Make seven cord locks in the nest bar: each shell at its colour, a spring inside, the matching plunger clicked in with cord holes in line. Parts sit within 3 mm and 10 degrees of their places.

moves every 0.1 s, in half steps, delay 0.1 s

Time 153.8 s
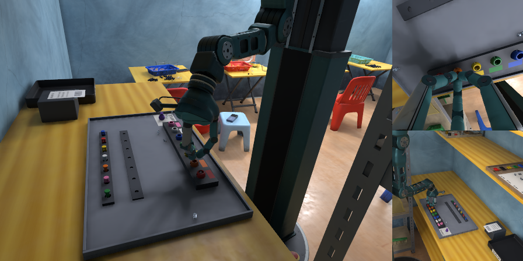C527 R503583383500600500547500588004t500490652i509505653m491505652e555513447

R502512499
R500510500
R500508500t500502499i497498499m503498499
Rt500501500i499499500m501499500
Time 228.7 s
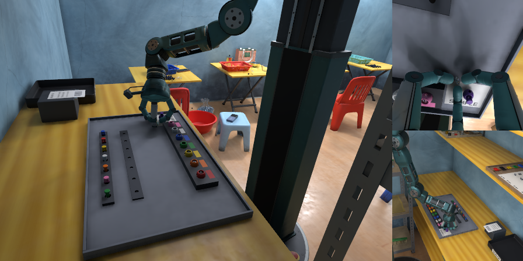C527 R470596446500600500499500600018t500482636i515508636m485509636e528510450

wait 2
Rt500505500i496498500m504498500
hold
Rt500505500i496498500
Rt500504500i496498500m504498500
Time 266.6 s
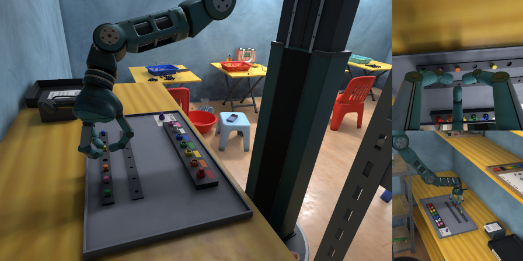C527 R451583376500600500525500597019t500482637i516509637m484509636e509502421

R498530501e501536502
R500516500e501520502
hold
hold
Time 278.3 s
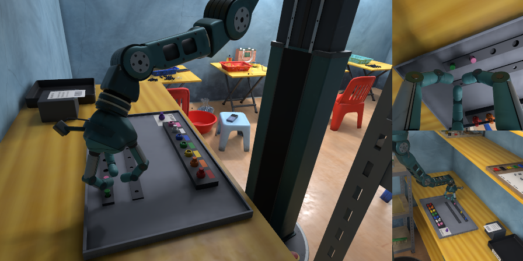C527 R460587355500600500552500585019t500482637i516509637m485509637e514505410

R494506496
R500502500500500500500
hold
hold
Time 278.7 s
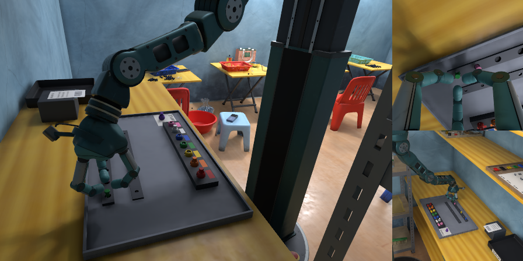C527 R458588354500600500553500585019t500482637i516509637m485509637e513503409

hold
hold
hold
R500502500500506500500t500502499i498499499m502499499
R497504499500510500500
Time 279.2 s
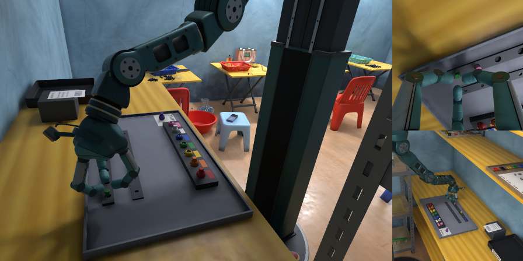C527 R458588354500600500554500584018t500483637i516509637m485509637e513503409

R496510499500510500500
R498514501500506500500i499499500
R500514500500504500500
R500510500
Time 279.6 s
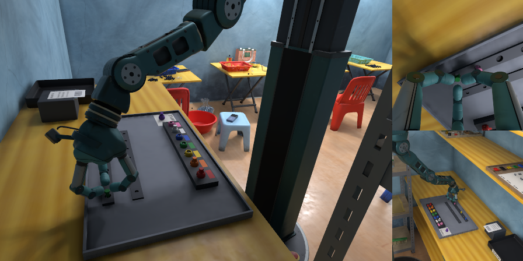C527 R458591354500600500559500581015t500484636i514508636m487508636e511501407

hold
hold
hold
Rt500504500i496498500m504498500
hold
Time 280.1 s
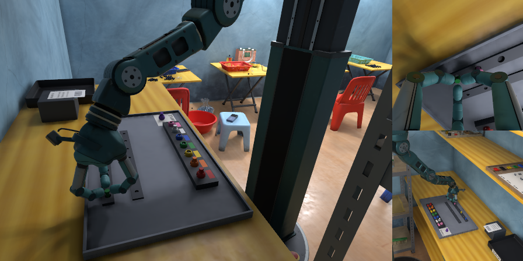C527 R458591354500600500559500581013t500485636i513508636m487507636e511501407

Rt500504500i496498500
Rt500504500i496498500m504498500
Rt500504500i496498500m504498500
Rt500500499i499499499m501499499
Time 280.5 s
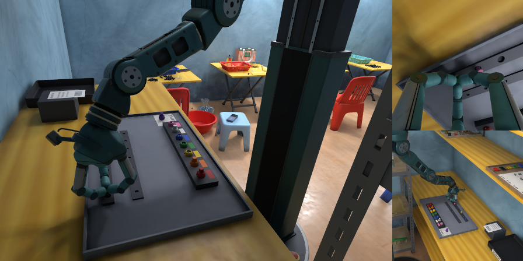C527 R458591354500600500559500581006t500489637i510506637m490506637e511501407

R500502500t500500499
hold
hold
hold
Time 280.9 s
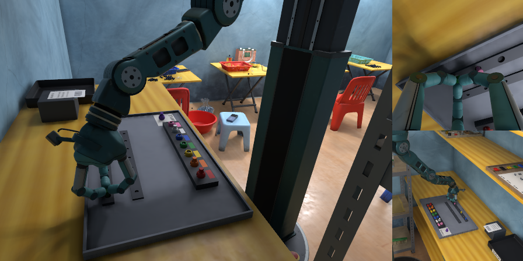C527 R458592354500600500559500581006t500488636i510506636m490506636e511501407

R500496500t500502498i497498498m503498498
R500492500t500506496i492495494m508495494
R501482502t500510492i486492488m514492488
R504472505t500513490i482490484m517490484
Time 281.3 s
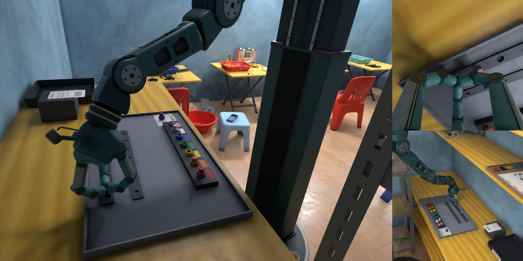C527 R458590354500600500559500581006t500488636i510506636m490506636e512502408

R513468515t500514489i482489483m518490484
R525468530m518489483
R542474549t500515488i480489481m519489482
R556484566500498500500t500517486i478487478m521488479
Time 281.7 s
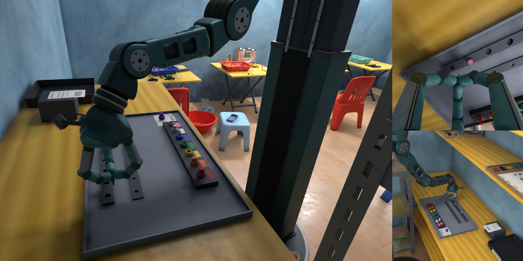C527 R463583360500600500559500581006t500488636i510506636m490506636e522511417

R569494580t500518485i477487477m522487478
R576498588
R577500592
R577500592
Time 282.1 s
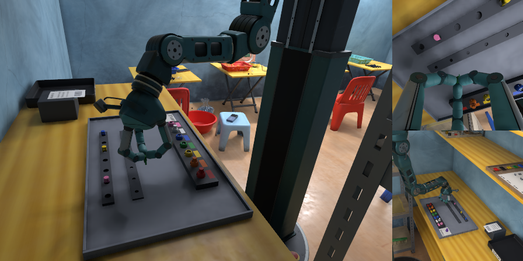C527 R479582379500600500558501581006t500489637i510506637m490506636e540520435

R574502587
R569502578
R555502562502498499500
R541500545
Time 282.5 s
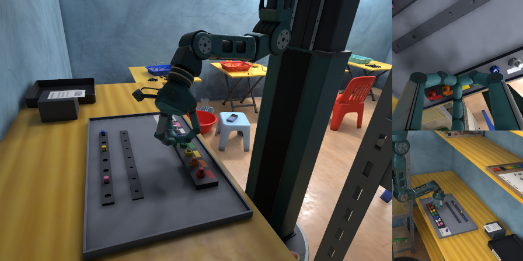C527 R493582395500600500558501582006t500489637i510506637m490506636e558521448

R522500527
R510502511
R503502503
hold
